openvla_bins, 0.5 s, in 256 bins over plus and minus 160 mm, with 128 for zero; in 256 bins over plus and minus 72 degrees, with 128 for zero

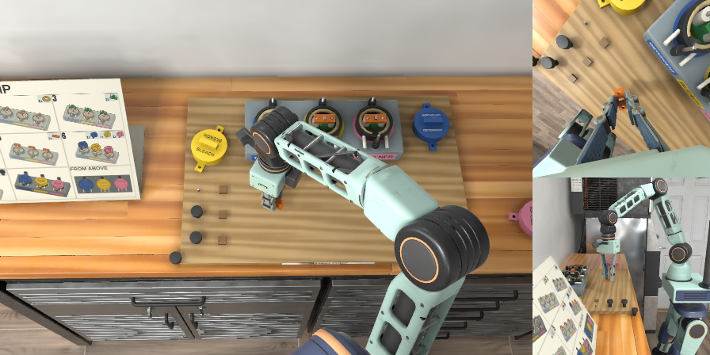R 15 43 1238, -1 43 90, 47 -80 38, 19. Base. Camera 1239, 1 -42 -91

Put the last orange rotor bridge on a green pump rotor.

129 36 133 129 116 102 17 128 128 128
